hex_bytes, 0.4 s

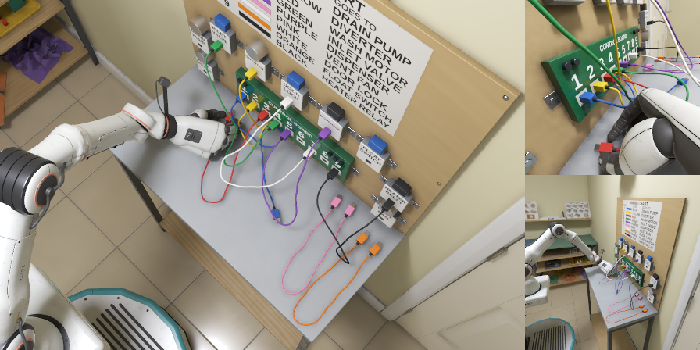R -116 1349 730, 36 70 61, 86 1 -52, 10, tips 21 44 176, 22 89 177, 9 62 105, -14 57 94, -30 55 84. Base. Camera 1368, -1 92 38, 100 1 0

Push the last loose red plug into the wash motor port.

804801802800800800FCC7FF82B8018047DE801800800800800800800800800800800800800
